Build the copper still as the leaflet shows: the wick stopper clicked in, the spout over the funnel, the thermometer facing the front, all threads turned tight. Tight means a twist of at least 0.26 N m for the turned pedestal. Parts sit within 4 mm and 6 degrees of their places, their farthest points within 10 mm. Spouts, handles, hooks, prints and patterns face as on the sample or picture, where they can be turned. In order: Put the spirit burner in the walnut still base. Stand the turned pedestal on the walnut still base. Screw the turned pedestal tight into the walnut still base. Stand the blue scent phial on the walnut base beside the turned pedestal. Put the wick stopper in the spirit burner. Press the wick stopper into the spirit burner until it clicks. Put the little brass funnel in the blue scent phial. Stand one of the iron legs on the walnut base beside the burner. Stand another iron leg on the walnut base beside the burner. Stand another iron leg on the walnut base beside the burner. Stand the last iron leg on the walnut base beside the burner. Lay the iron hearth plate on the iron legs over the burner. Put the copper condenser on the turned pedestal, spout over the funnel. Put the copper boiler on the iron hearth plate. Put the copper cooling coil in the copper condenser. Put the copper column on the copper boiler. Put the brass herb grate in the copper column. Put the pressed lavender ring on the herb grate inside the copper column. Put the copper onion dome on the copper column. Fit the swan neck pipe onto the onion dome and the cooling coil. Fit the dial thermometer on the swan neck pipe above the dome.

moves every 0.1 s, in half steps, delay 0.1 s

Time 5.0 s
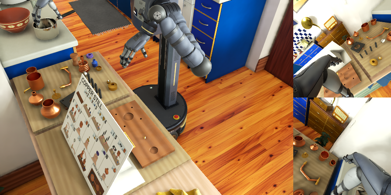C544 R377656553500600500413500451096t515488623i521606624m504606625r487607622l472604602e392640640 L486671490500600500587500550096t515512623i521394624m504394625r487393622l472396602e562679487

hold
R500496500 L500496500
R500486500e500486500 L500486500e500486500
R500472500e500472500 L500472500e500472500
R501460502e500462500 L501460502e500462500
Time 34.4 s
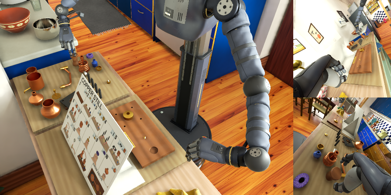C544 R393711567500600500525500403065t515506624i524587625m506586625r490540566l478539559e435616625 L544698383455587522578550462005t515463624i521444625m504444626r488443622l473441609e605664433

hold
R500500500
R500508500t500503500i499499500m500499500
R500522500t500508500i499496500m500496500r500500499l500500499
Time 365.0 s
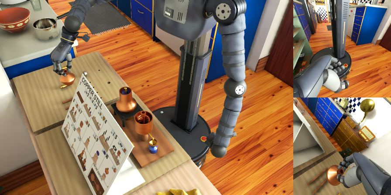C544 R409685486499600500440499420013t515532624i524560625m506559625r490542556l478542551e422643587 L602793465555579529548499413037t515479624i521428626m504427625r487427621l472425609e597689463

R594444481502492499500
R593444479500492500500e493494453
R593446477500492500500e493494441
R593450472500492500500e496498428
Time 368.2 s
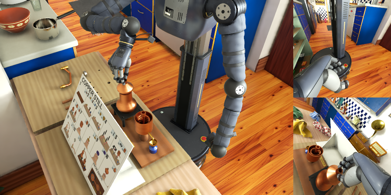C544 R476676459500600493454494412010t515534623i525562626m506555623r490543556l478542551e432651539 L602793465554579529548499413037t515479624i521428626m504427625r487427621l472425609e598689463

R498512501
R496514500i496481492m500499500
hold
hold
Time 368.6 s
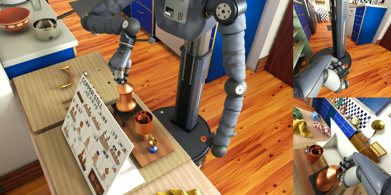C544 R476677459500600492454493412009t514534623i525562626m506555623r490543556l478542551e432652540 L602793465554579529548499413037t515479624i521428626m504427625r487427621l472425609e598689463

R499500498
R500500500
hold
hold
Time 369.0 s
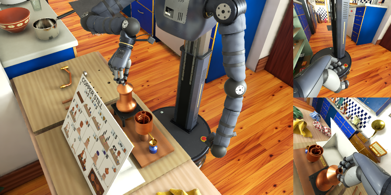C544 R476677459500600493454494412010t514534624i525562626m506555624r490543556l478542551e432652539 L602793465554579529548499413037t515479624i521428626m504427625r487427621l472425609e598689463

Rt505520492i496481492m501500500
hold
R500500500
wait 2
R500500500
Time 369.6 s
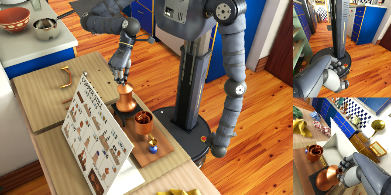C544 R476676459500600493454494412010t515534623i524562626m506556624r490543556l478542551e432652539 L602793465554579529548499413037t515479624i521428626m504427625r487427621l472425609e598689463

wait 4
Rt504515495i497484494
R500502500t501505498i499495498
R500504500t500499500i500501500m500501500
Rt500498500i500502500m500503500
Rt500497500i500503500m500504500
Rt500496500i500504500m500505501
R500502500t500491501i499509500m500516502r500498504l500499504
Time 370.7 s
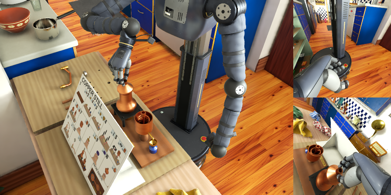C544 R476677459500600493454494412015t515531623i524565626m506557623r490543556l478542551e432652539 L602793465554579529548499413037t515479624i521428626m504427625r487427621l472425609e598689463

Ri499506500r500499503l500499503
Rm500509501r500498506l501498505
Rr500499504l500500503
Rl500500503
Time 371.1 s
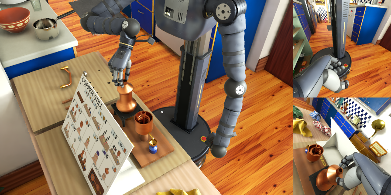C544 R476677459500600493454494412035t515522624i523572626m506572625r490541560l478540554e432652540 L602793465554579529548499413037t515479624i521428626m504427625r487427621l472425609e598689463

Rr500500502l500500503
R500496500r500500502l501500502
R500480500r500500502
R501468502r500500502l501500501
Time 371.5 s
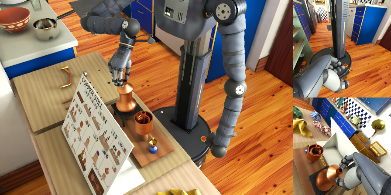C544 R476677459500600493454494412036t514522624i523572626m506572625r490540564l478540558e432652539 L602793465554579529548499413037t515479624i521428626m504427625r487427621l472425609e598689463

R501476502r500500502
R500490500l500499501
hold
hold
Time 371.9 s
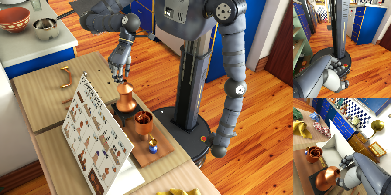C544 R476672459500600493454494412036t514522624i523572626m506572625r490540566l479540559e432650538 L602793465554579529548499413037t515479624i521428626m504427625r487427621l472425609e598689463

L500498500
R500490500e500488500 L500490500e500490500
R500474500e500472500 L500474500e498474501
R500460500e500460500 L500460500e505460501
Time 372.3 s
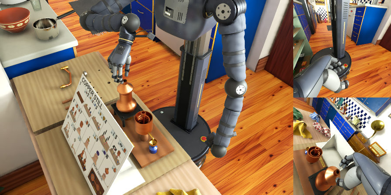C544 R476671459500600493454494412036t514522624i523572626m506572625r490540566l478539560e431649538 L602793465555579529548499413037t515479624i521428626m504427625r487427621l472425609e598689463

R499450503e499456498 L501450502e522454501
R501450502e501456497 L501450502e520456502
R500456500e501458497 L501456502e508458502
R500462500e500460500 L500460500e500460500
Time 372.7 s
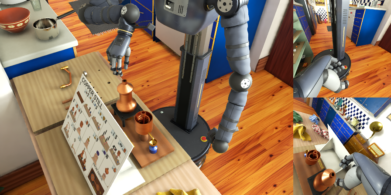C544 R476661459500600493454494412036t514522624i523572626m506572625r490540566l478539560e431640537 L602782465555579529548499413037t515479624i521428626m504427625r487427621l472425609e601679463

R498468501e499464503 L498468501e483464499
Re500476504 L498482501e468476498
hold
R500500500
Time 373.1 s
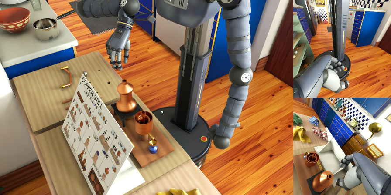C544 R476655459500600493454494412036t514522624i523572626m506572625r490540566l478539560e431632538 L602776465554579529549499413037t515479624i521428626m504427625r487427621l472425609e598672463

hold
hold
hold
B500500508
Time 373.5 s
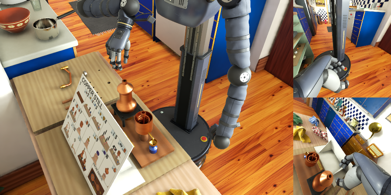C544 R476655459500600493454494412036t514522624i523572626m506572625r490540566l478539560e431632538 L602776465554579529548499413037t515479624i521428626m504427625r487427621l472425609e598672463

B500500524
R502500499 B500500543
B499500554
R505500497 L504502500 B499500555
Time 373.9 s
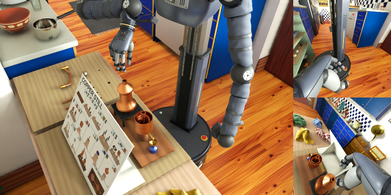C544 R482655455501600493460494409036t514522624i523572626m506572625r490540566l478539560e432632530 L607776469553579532554498416037t515479624i521428626m504427625r487427621l472425609e603672466

B500500547
B500500532
L496498500
R494500501 L495498499
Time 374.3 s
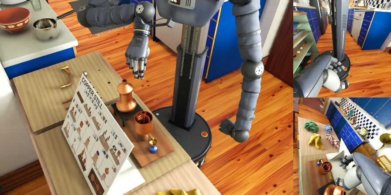C544 R497655445501600493473494404036t514522624i523572626m506572625r490540566l478539560e436632513 L618776478547579540565499424037t515479624i521428626m504427625r487427621l472425609e614672474

hold
hold
hold
R498502504t501501500i500498500m500499500
